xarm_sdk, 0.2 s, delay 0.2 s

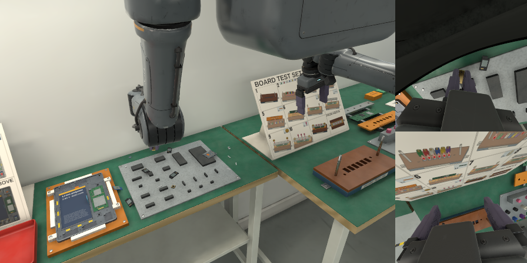R 239 -352 175, 1 -21 -98, -4 -98 20, 94. L 500 181 40, 0 0 -100, -53 -85 0, 12. Base. Camera -362 405 587, 78 -38 -49, -46 -89 -6
right.set_servo_cartesian([238.8, -351.7, 174.9, 168.2, -0.9, -2.2])
right.set_gripper_position(850)
left.set_servo_cartesian([500.1, 181.3, 40.0, -179.8, -0.1, -32.1])
left.set_gripper_position(105)
base.move(0.0, 0.0, 0.0)

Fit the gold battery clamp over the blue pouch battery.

right.set_servo_cartesian([238.3, -350.8, 174.5, 168.2, -0.9, -2.2])
left.set_servo_cartesian([481.3, 276.1, 43.9, -179.4, -1.4, -52.1])
left.set_gripper_position(82)
base.move(0.1, 0.1, 0.0)
